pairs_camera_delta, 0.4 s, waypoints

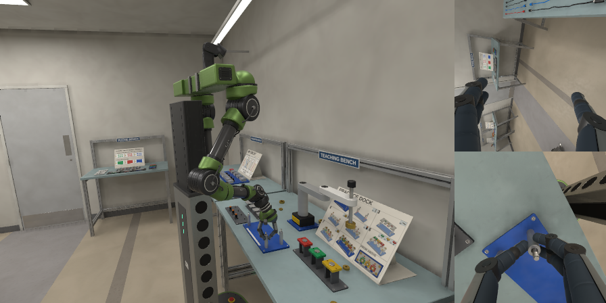R 205 436 1199, -2 98 17, -97 -6 25, 6, tips 0 -10 145, 12 12 146, -12 14 147. L -317 112 1873, -35 48 81, 31 87 -38, 126, tips 0 75 145, 12 -74 147, -12 -74 147. Base. Camera 1522, -6 -99 -16

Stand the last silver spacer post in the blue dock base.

R: position x=+0 y=+0 z=+0 rotation rx=+0.0 ry=+0.0 rz=+0.0 grip=+12 thumb thumb_x=+0 thumb_y=-9 thumb_z=+0 index index_x=+0 index_y=+8 index_z=+0 middle middle_x=+0 middle_y=+7 middle_z=+0 | L: position x=+0 y=+0 z=+0 rotation rx=-0.1 ry=+0.0 rz=+0.0 | base forward=+0 left=+0 turn_left=+0.0
